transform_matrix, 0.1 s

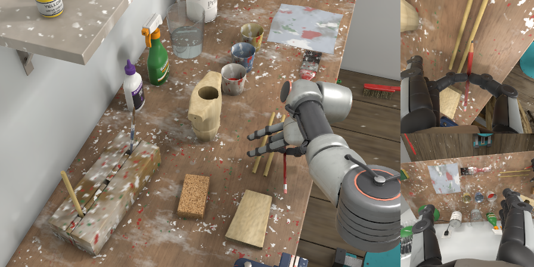R 593 -283 439, 0 0 -100, 0 100 0, 126, tips 0 -75 145, 23 74 147, 0 74 147, -23 74 147. L 563 136 65, 33 -5 -94, -91 -28 -30, 0, tips 0 12 129, 23 -87 141, 0 -6 131, -23 -86 142. Camera 503 870 1009, 23 -59 -77, -94 -33 -2
right matrix: -1.000 0.001 0.000 0.593 0.001 1.000 0.001 -0.283 0.000 0.001 -1.000 0.439; gripper: 0.126; thumb: 0.000 -0.075 0.145; index: 0.023 0.074 0.147; middle: 0.000 0.074 0.147; ring: -0.023 0.074 0.147
left matrix: 0.248 -0.912 0.327 0.563 -0.959 -0.278 -0.048 0.136 0.135 -0.302 -0.944 0.065; gripper: 0.000; thumb: 0.000 0.012 0.129; index: 0.023 -0.087 0.141; middle: 0.000 -0.006 0.131; ring: -0.023 -0.086 0.142

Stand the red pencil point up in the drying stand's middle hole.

right matrix: -1.000 0.000 0.000 0.593 0.000 1.000 0.000 -0.283 0.000 0.000 -1.000 0.439
left matrix: 0.222 -0.865 0.449 0.602 -0.942 -0.309 -0.130 0.157 0.251 -0.394 -0.884 0.083; thumb: 0.000 0.009 0.127; middle: 0.000 -0.001 0.128; ring: -0.023 -0.091 0.138
